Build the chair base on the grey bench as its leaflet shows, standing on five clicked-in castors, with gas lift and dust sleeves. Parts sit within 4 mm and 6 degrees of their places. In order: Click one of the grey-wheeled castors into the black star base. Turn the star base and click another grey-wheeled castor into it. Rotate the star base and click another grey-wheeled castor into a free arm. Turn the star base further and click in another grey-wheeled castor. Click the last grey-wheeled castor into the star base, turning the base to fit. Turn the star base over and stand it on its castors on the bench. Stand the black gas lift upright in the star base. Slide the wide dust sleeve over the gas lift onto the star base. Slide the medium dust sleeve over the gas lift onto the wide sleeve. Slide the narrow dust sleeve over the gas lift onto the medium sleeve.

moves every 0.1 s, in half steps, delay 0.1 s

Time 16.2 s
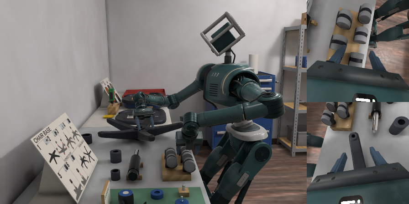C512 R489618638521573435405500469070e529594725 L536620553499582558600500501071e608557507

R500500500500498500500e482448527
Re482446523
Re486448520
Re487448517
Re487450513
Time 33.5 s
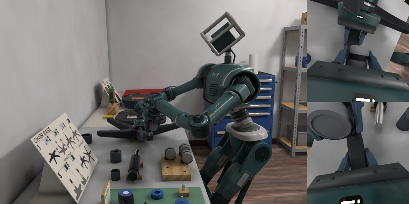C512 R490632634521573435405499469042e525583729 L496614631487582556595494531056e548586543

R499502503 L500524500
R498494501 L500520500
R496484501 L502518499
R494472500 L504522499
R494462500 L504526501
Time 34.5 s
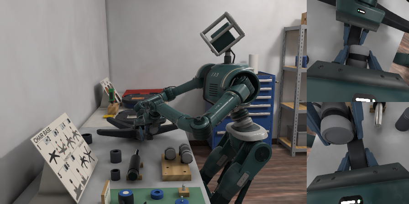C512 R490631634521572434405499469042e525583729 L495618631485581557595495531056e550588543

R498484501 L505522496
R499496503 L502514499
R499508504 L500508500
R502518506 L500500500
R502524506 L503494501
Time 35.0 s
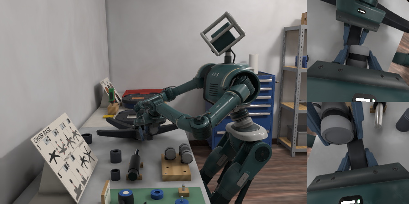C512 R490632634522573435405500469042e524583728 L495618631487582556595493531056e550587543

R502524506 L501492502
hold
hold
R500516506 L501496502
R500508506501500502528 L501502502500500500519
L501504502
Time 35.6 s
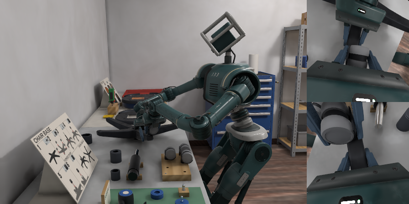C512 R490632633522573435405500468042e524583728 L496618631487582556595493532056e549587543

hold
R501506504
hold
hold
R501500504 L499496498
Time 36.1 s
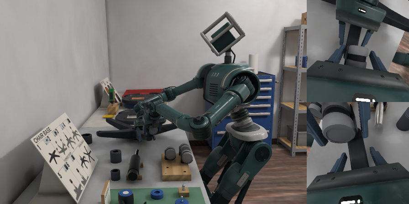C512 R490632634521573435405500468070e525584729 L496619631487582556595493532075e549588543

R497478510 L502474493
R491452518500502500500 L506450485501502502497
R478432529500510500500 L517434469501504502500
R465430533500518500500 L532438451500506500500
R452444531500526500500 L547468433498510501500
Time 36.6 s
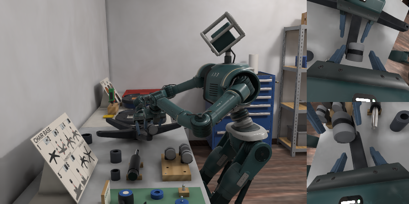C512 R487622639518573434404500473070e525580732 L498608626487582556595494530072e550584540

R445468525500532500500 L558502423499512503500
R441486520500536500500 L564524417499514503500
R441494518500538500500 L564528417501516502500
R441498518500538500500 L564528417501516502500
R442500516498536501500 L563528419499516503500
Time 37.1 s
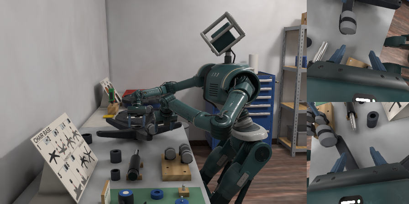C512 R473616644498573432400500503070e525575736 L513610606492582557598496519072e566581524

R442498516498538501500 L564528417499516503500
R443498518500538500500 L564528417499516503500
R443498519500538500500 L563528417499514503500
R443500519500536500500e492486496 L560526422499514503500
R443500519500536500500 L549522439498512501500
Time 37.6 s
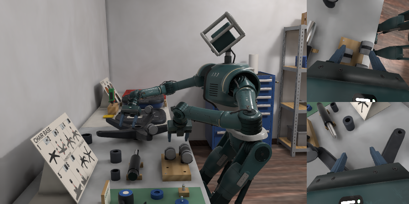C512 R458616649475573436407500536070e525574737 L530617585497582557600499506072e591573511

R443498518500536500500 L534514457500508500500
R443500519498538501500 L518508477500504500500
R444500521500538500500
R444500521500538500500
R445498519500536500500
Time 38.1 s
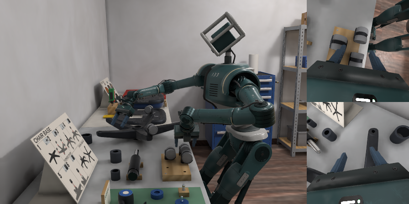C512 R443616654456573448424500565070e522571734 L536620577500582557600500501072e601566508

R451498519500534500500
R457498517500528500500
R474500511501518502500
hold
hold
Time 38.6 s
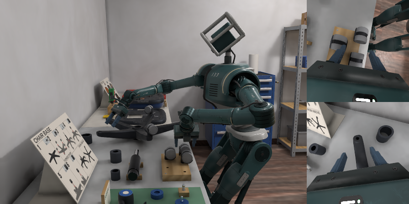C512 R432615658445573460441500581070e520570729 L536620577500582557600500501072e601566508

hold
hold
R488524496499502498500 L506500487500502500500
R476548491499506498500 L512504479
R475562489500506500500 L509528482
R480558492 L504552492
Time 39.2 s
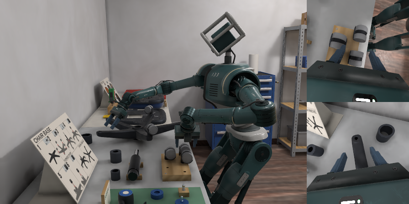C512 R430620657444573461443500582070e519572726 L537620575500582557600500500072e603564508

R487554494 L502560499
R492544494 L500554500
R495526498 L500544500
L500538500
L500522500
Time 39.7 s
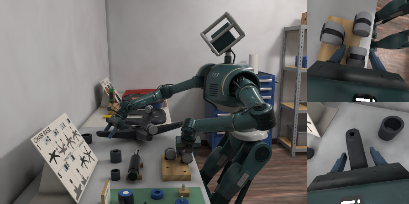C512 R427632655444573462444500583070e518578719 L538633574500582557600500500072e602568509

L500508500
hold
R500500500500502500460 L500500500500500500460
R500500500500502500460 L500500500500500500460
R500500500500500500460 L500500500500500500460
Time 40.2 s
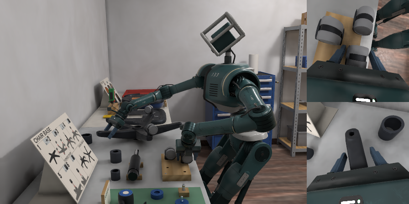C512 R427632655443573462444500583070e518578719 L538636574500582557600500500066e602570509

R500500500500500500460 L500500500500500500460
R500498500500500500460 L502500499500500500490
R500500500500500500460 L502500499500500500490
R503500497500498500490 L502496499500500500490
R517500482500488500490 L503476501
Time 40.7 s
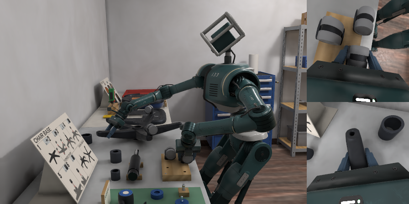C512 R427633655443573462444500583042e518578719 L538636574500582557600500500056e602570509

R532500464500474500490 L504450501
R543500452500466500500 L506426500
R547500452501464502500 L504412501
R551500453501464502500 L498402507
R555500456501462502500 L491400518500498500500
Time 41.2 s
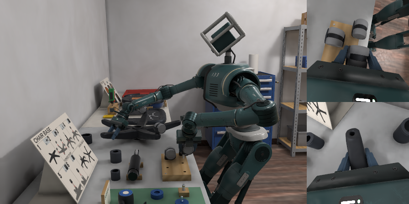C512 R435632646453573450427500569042e519579720 L539622574500582557600500500056e604564508

R557502462503462501500 L471422544501494497500
R560502465503462501500 L449450568501488497500e421548516
R561504468503462501500 L436478583501486497500
R567502473501460502500 L431492589501486497500
R569504479501462502500 L432500591501486497500
